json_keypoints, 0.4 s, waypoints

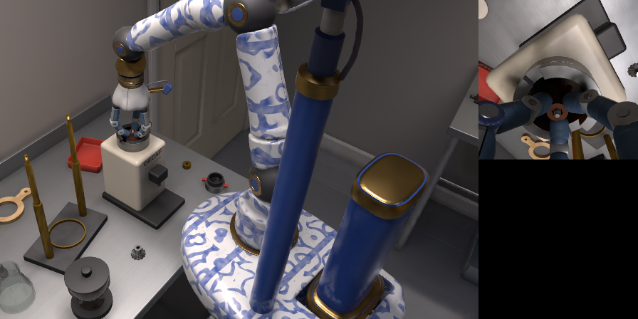R 476 42 247, 1 0 -100, -59 80 -1, 13, tips 0 -15 146, 12 6 146, -13 8 146. Base. Camera -325 655 1073, 44 -60 -67, -74 -67 11
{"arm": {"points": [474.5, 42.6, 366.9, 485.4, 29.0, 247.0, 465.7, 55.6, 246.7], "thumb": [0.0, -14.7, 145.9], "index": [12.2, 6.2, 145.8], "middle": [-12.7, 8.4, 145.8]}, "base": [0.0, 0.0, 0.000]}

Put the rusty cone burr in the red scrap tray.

{"arm": {"points": [483.0, 41.7, 419.3, 499.9, 34.4, 300.3, 487.9, 50.4, 299.3], "thumb": [0.0, -6.8, 142.9], "index": [0.2, 2.1, 140.8], "middle": [-2.7, 0.4, 140.8]}, "base": [0.1, 0.0, 0.000]}
